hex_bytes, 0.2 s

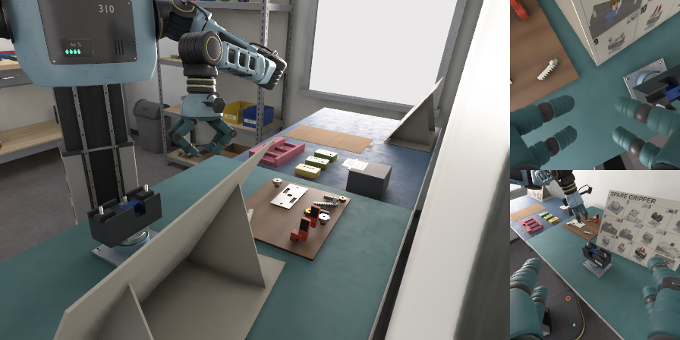R -513 108 508, 85 48 21, 21 6 -98, 112, tips 19 -66 131, 19 66 131, -19 66 131, -19 -66 131. L -103 286 672, 2 98 -21, -84 -10 -53, 36, tips 19 26 111, 19 -27 112, -19 -26 112, -19 26 111. Base. Camera 460, 2 42 91, 100 -4 0

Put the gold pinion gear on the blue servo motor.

8008008008008008000008008008008008008008008008008008008008F15FB83180D82D386B258007F67EE80080D7F180080D7EF8007F37EF800800800
